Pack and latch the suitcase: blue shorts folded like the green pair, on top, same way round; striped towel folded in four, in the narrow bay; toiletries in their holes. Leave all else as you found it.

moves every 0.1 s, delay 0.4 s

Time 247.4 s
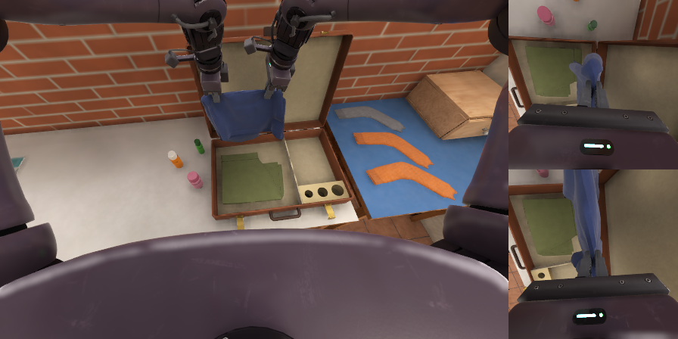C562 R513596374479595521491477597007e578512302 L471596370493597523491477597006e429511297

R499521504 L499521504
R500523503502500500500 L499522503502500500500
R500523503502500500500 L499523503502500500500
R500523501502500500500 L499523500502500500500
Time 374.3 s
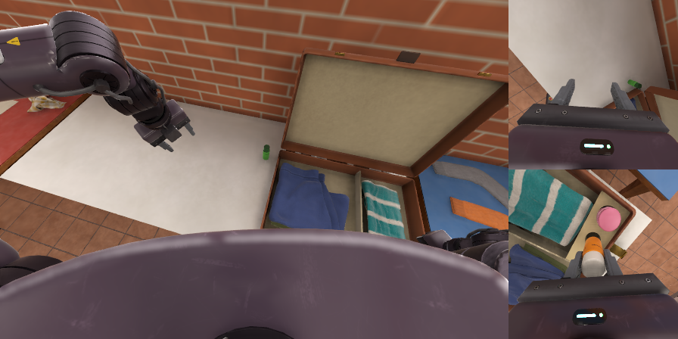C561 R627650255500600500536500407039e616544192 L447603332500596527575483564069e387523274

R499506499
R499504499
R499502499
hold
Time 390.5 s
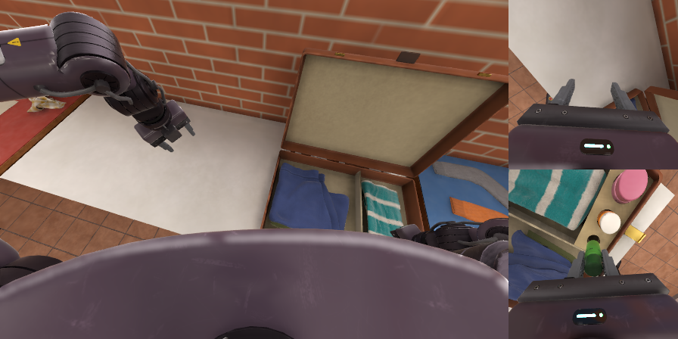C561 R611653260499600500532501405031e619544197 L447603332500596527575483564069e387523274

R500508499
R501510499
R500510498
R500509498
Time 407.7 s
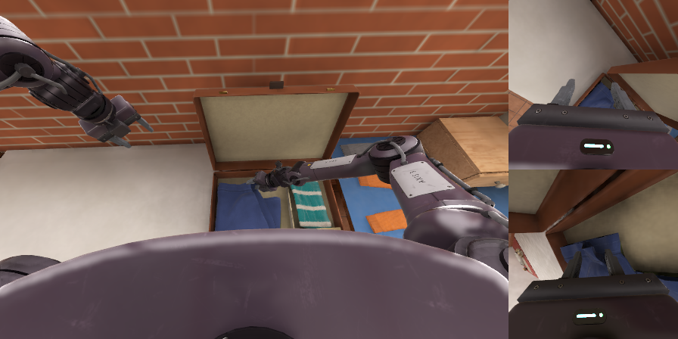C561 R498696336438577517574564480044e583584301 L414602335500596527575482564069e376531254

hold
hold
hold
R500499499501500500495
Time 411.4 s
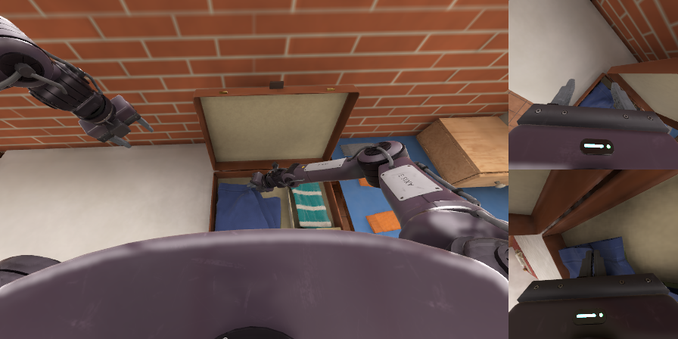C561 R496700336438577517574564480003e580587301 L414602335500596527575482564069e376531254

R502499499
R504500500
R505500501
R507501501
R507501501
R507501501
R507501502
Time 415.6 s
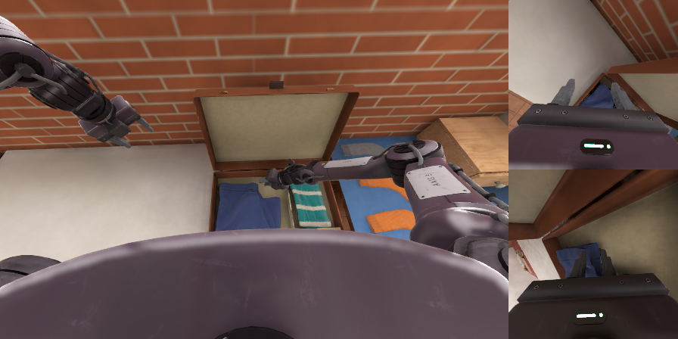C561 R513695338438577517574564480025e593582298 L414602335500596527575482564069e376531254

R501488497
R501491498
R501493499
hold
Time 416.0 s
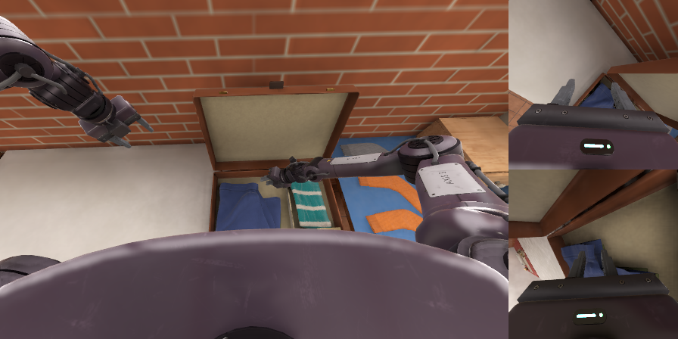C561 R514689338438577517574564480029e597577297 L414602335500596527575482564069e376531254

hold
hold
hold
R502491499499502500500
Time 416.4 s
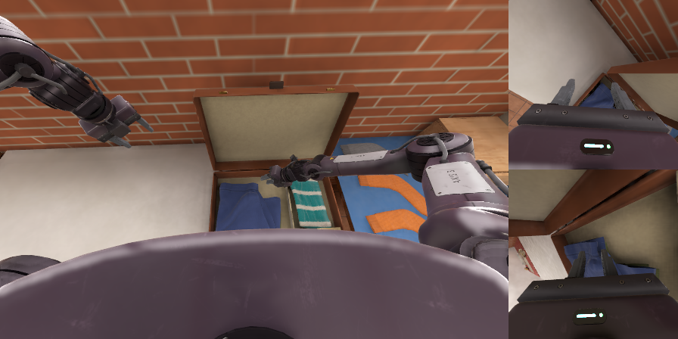C561 R515686337438577517574564480029e599575297 L414602335500596527575482564069e376531254

R504482499497506499500
R507473500495509497500
R508466501494511497500e512478499
R509462503494512497500e513474498
R509462503493512496500
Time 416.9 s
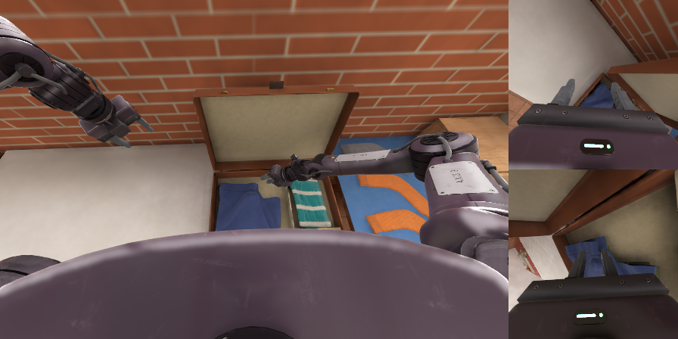C561 R515683337439577518574564477029e600574297 L414602335500596527575482564069e376531254

R507461504493512496500
R507461504493513497500
R507461504493513497500
R506461504493512496500
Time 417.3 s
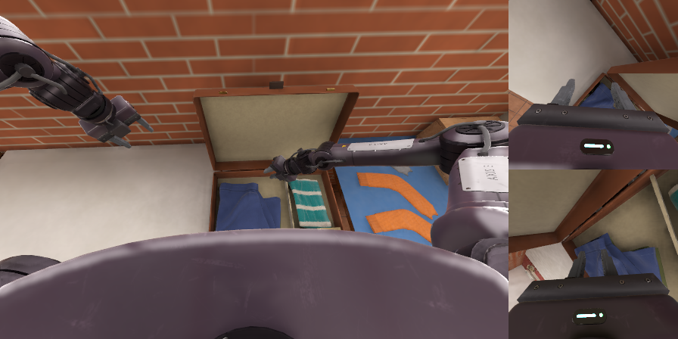C561 R519667339447583521571556457029e608562295 L414602335500596527575482564069e376531254

R505460505493512496500
R504460506494512497500e496479505
R503459507494513496500
R502459506494513496503
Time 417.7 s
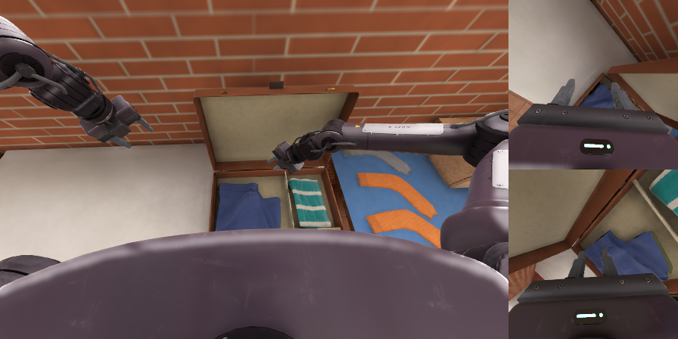C561 R521652341455587521564548440029e611556294 L414602335500596527575483564069e376531254

R502456507495513496500
R503453509497512495500
R503451511497512494500e485473509
R502451512497513495500e480471510
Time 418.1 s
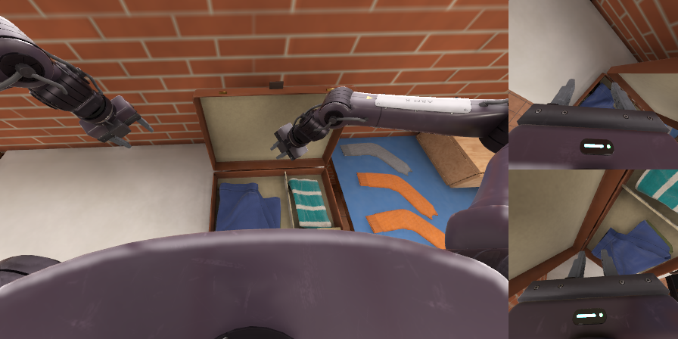C561 R523634344464591521553538425029e610547295 L414602335500596527575483564069e376531254

R501452514497513495500e477471510
R502456515497513495500e474466508
R502461517497513495500e470461505
R502466520497513494500e466462504
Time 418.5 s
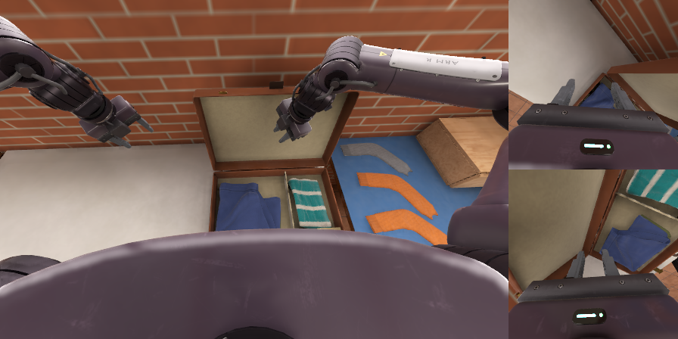C561 R524613349475594522540531414032e606537297 L414602335500596527575483564069e376531254

R501472525497512495500e462467504
R501477532498511496500e458473505
R500482540499511497500e453486510
R499487544499510497500e449498514
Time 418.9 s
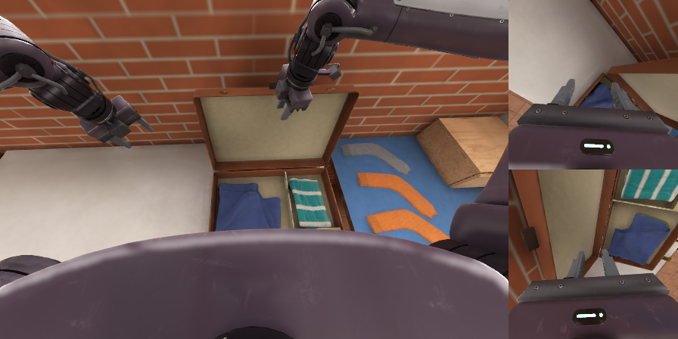C561 R524595356487597521524524406032e596522300 L414603335500596527575483564069e376531254

R500494540499507498500
R500500534
R502503525501501500500
R502503516
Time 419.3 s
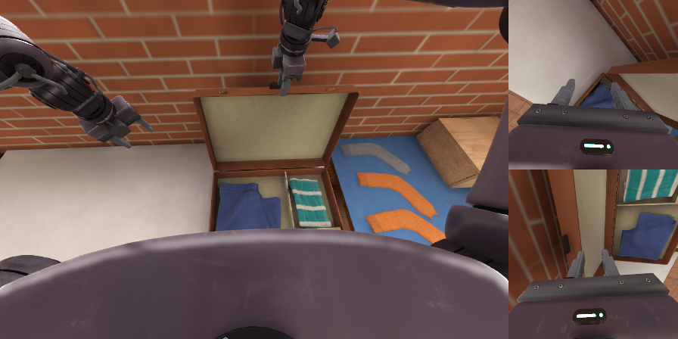C561 R524586372496598519509519402032e579510302 L414602335500596527575482564069e376531254

R502501507
hold
hold
hold
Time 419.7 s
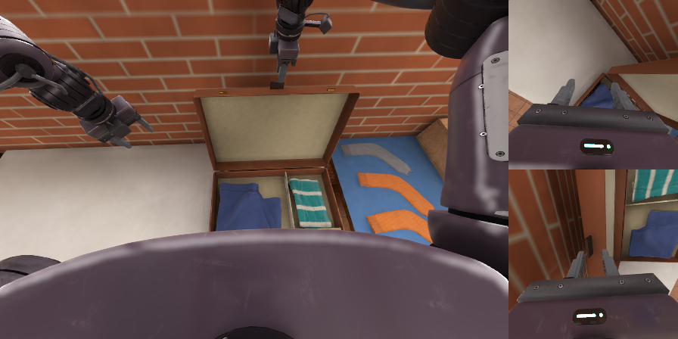C562 R524586387499598519504519402032e561515306 L415603335500596527575483564069e376531253

hold
hold
R502500497
hold
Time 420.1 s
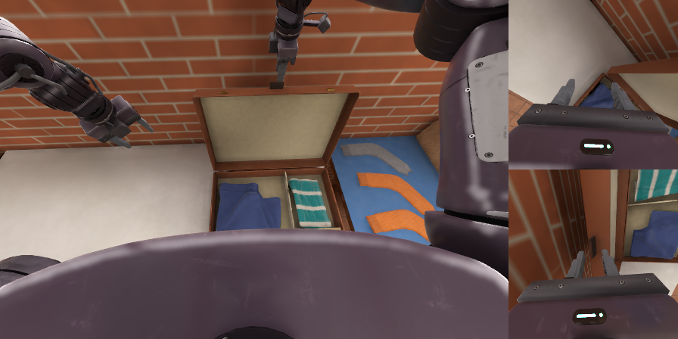C561 R523586388499598519504519402032e560515307 L415602335500596527575482564069e376531254

R503500497
hold
hold
hold
R501501498
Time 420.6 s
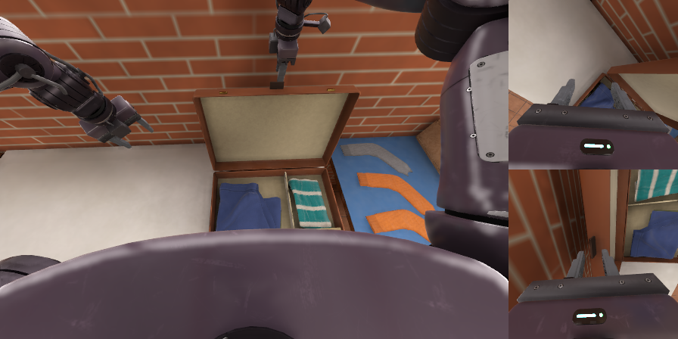C562 R523586387499598519504519402032e561515307 L415603335500596527575482564069e376531254

R500503499
R500504500500500500495
R501505500
R501505500
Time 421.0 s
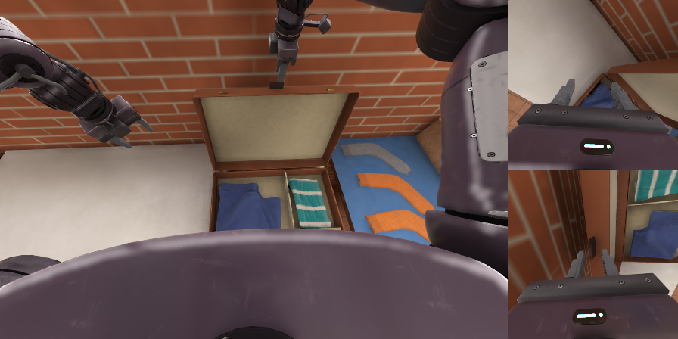C561 R524586387499598519504519402032e561515307 L415603335500596527575482564069e376531254

R501505499
R501505499500500499495
R501505499
R501505499500500500497
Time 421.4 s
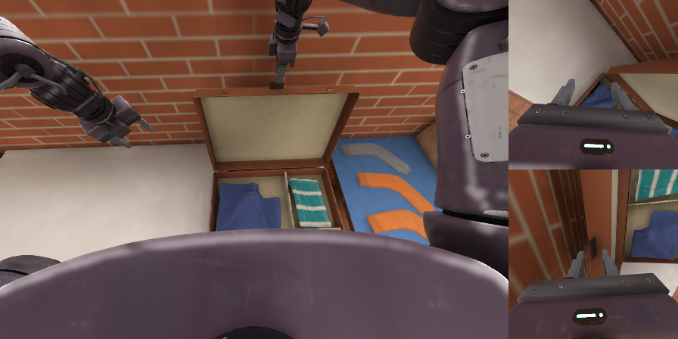C561 R523589388499598519504519402030e560516308 L415603335500596527575482564069e376531254

R502505499
R502505499
R502505499
R502505499
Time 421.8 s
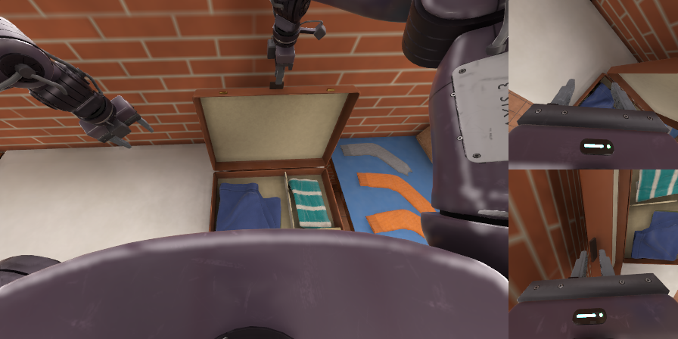C561 R523591389500598519505519402019e559518308 L415603335500596527575482564069e376531254

R501505499501500500496
R501505499
R501505499500500500500
R502504499
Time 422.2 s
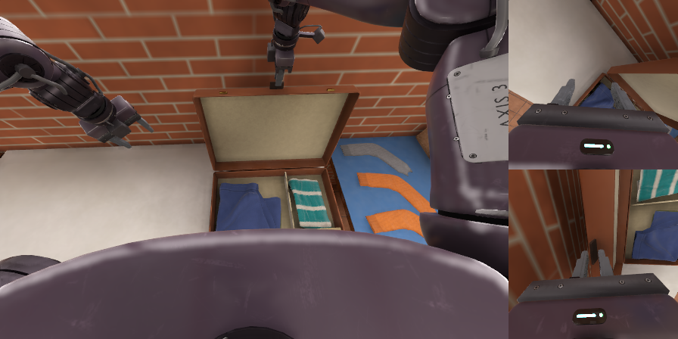C561 R523593389499598519505519402019e559519309 L415603335500596527575482564069e376531254

R502504499
R502503498
R502501497500500500497
R502500497500500500497
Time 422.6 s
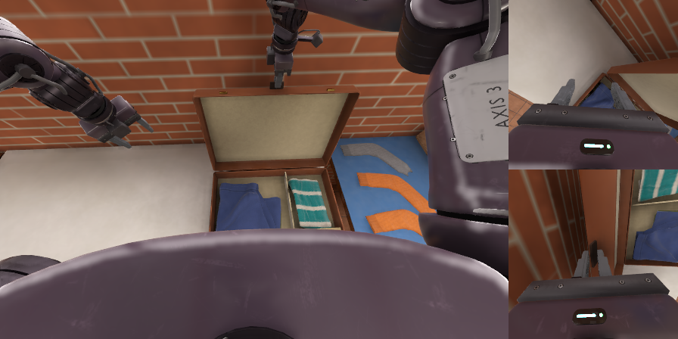C561 R523596390500598519505519402015e559520309 L415603335500596527575482564069e376531254

hold
R501500498500500500497
R501500498500500500497
hold
hold
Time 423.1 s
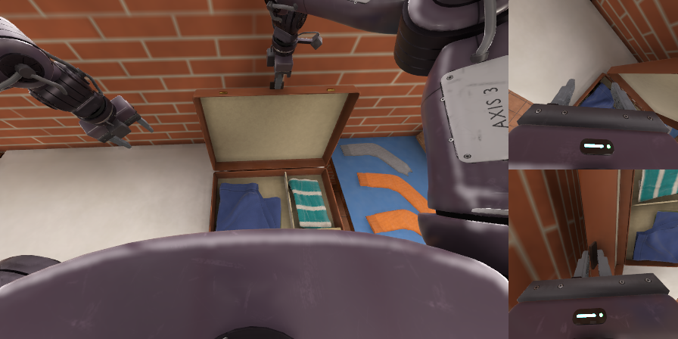C562 R523597390500598519505519402015e559521310 L415603335500596527575482564069e376531254

R502499498
R502499497
R503498493501500501500
R503497489502500501500
R503496485503500501500
R503495482503500501500
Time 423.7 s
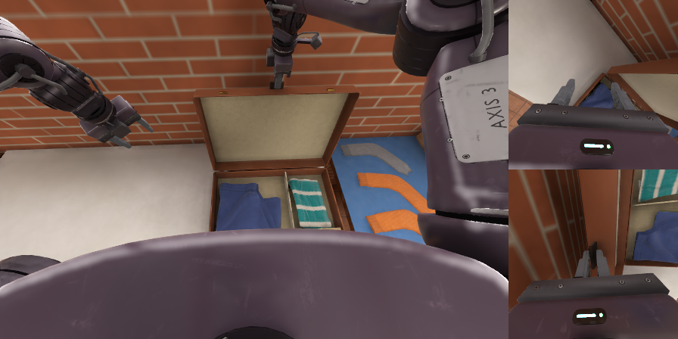C562 R523597390500598519505519402012e559521310 L415603335500596527575482564069e376531254

R503495480503500500500
R503495479503500500500
R503496478504500500500e517493493
R503496478504500500500e516493492
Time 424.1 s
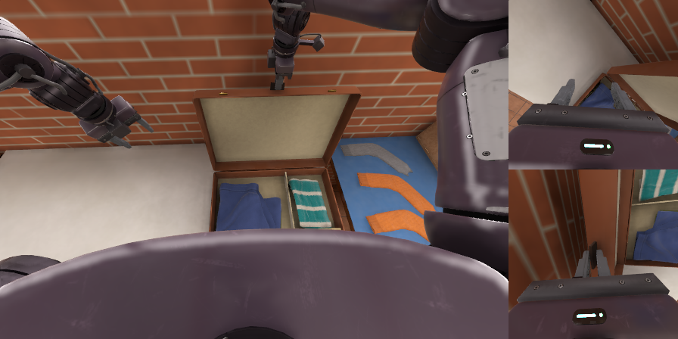C562 R523596387499598522505522403012e566519308 L415603334500596527575482564069e376531253

R503497476504500500500e516495493
R503497474504500501500
R503498473504500501500
R503499473504500500500
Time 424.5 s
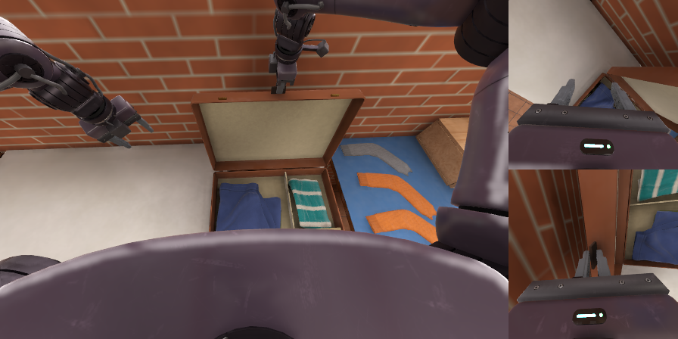C562 R524594378498596528505528404012e578514304 L415602335500596527575482564069e376531253

R503500472504500500500
R502500472505500500500
R502501472505500500500
R502502472504500500500e509497493
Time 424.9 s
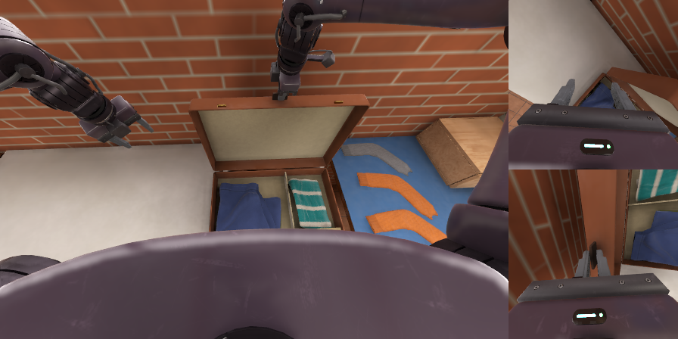C561 R524593369498594534504534406013e585513301 L415603335500596527575482564069e376531254

R502502472503500500500
R502503473504500501500
R502503474504500501500
R503504475503500500500
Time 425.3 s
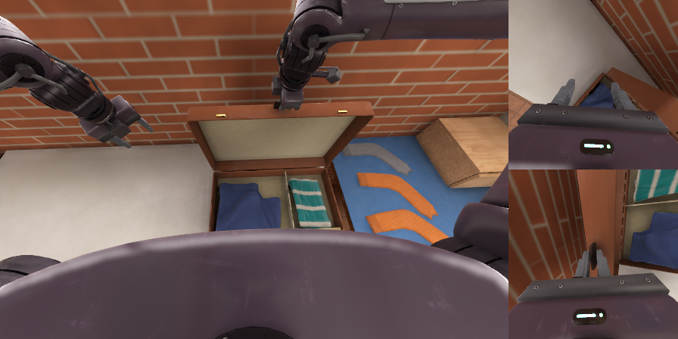C561 R525592356498591542504542409012e592512296 L414603335500596527575482564069e376531254

R502504476503500500500
R502504477503500500500
R502504479503500500500e498497499
R502504481503500500500e498496499
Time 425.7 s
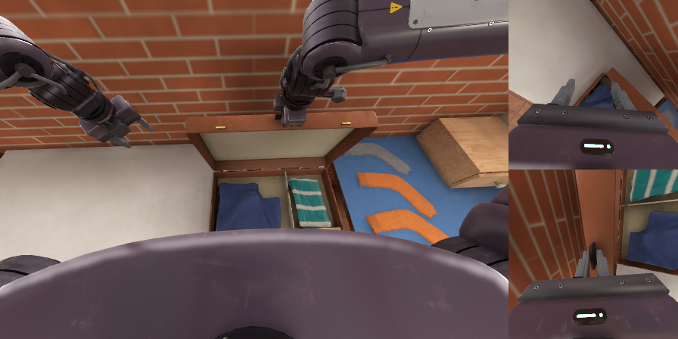C561 R525593345497588548504548412012e596511294 L414602335500596527575482564069e376531254

R502505482502500500500e498498500
R502505483e496495499
R501504486e495491497
R501503488e495492498
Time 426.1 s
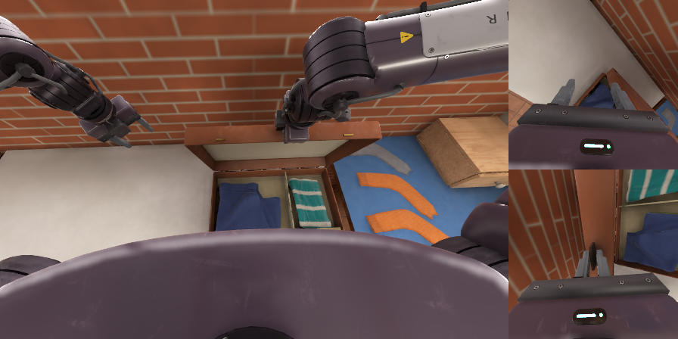C561 R525595336498586551504552414012e596510294 L414602335500596527575482564069e376531254

R501502492e498496499
Re500499500
hold
hold
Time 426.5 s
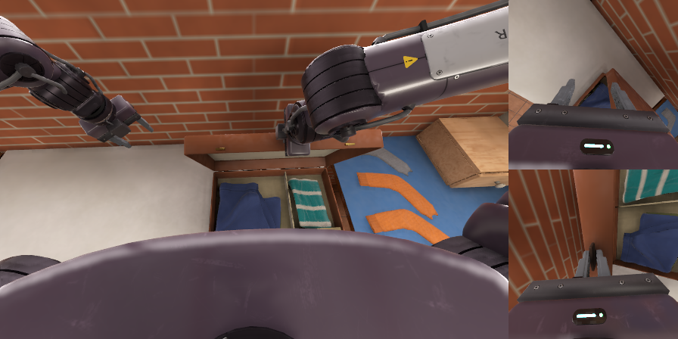C561 R526597330498585553504553415012e594507293 L414602335500596527575482564069e376531254

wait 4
R501499499
hold
R501499500 B499500500
R501499501 B497500500
R501499502 B496500500
R501499502 B496500500
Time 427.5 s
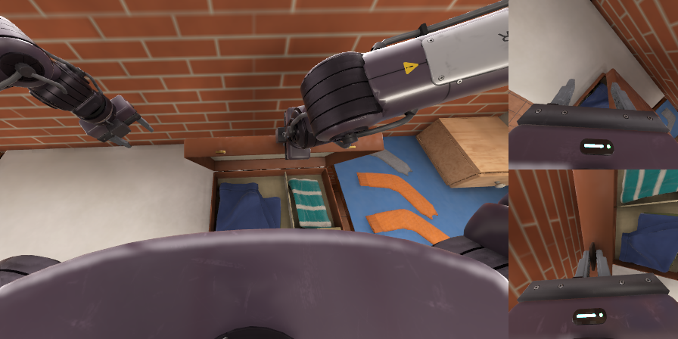C561 R526598328498585553504553415012e593506292 L414602335500596527575482564069e376531254

R501500503 B495500500
R501500505 B494500500
R501499505 B494500500
R501499506 B493500500
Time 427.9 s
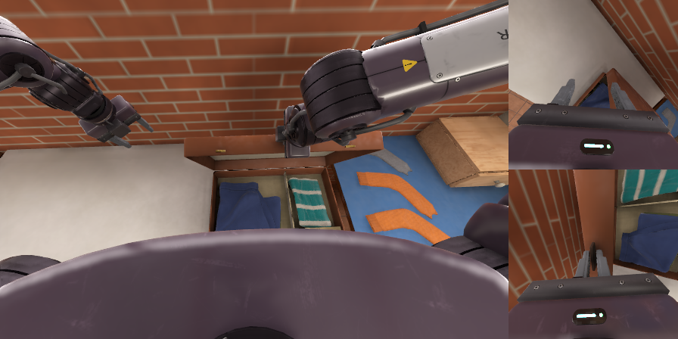C561 R526597329498585553504553415012e593506292 L414602335500596527575482564069e376531254

R501500507 B492500500
R500499507 B491500500
R500499507 B491500500
R501500508 B490500500
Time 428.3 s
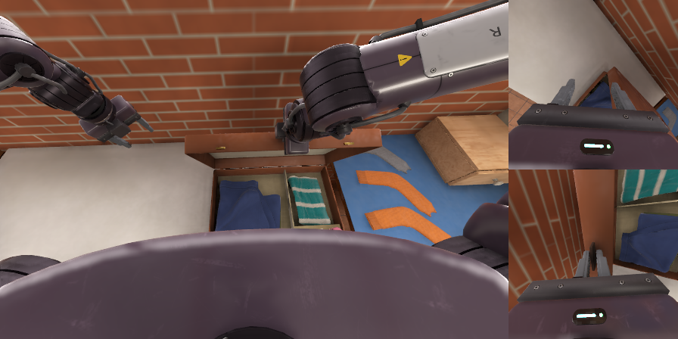C561 R526598332498585553504553415012e594507293 L414602335500596527575482564069e376531255

R501500510 B489500500
R501499511 B489500500
R501499510e499500501 B488500500
R501499511 B488500499
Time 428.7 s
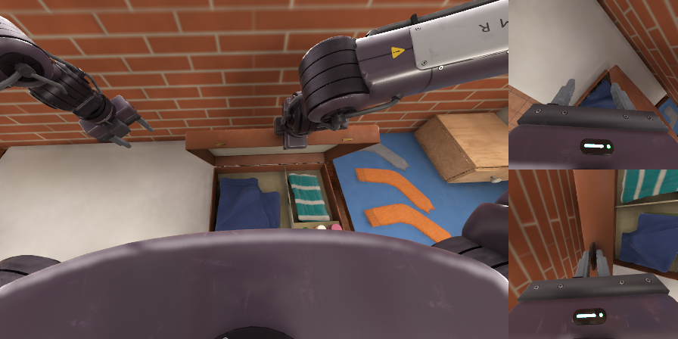C561 R525598336498585553504553415012e594508294 L414602335500596527575482564069e376531255

R500498512 B487500499
R501499512 B486500500
R501500512 B486500501
R501500512 B486500500
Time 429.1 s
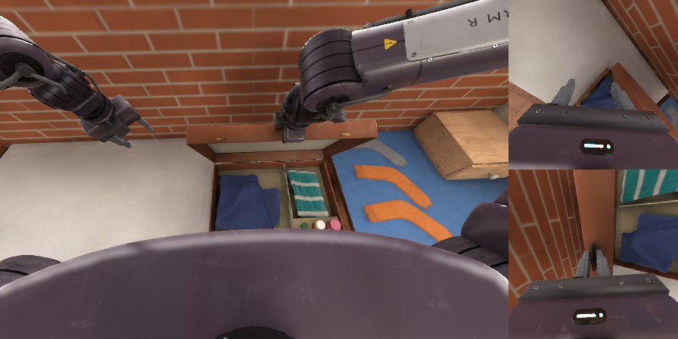C561 R525598342498585553504553415012e593509294 L414602335500596527575482564069e376531254

R500499514 B485500500
R500499515 B484500500
R501499514 B484500500
R501499514 B484500500
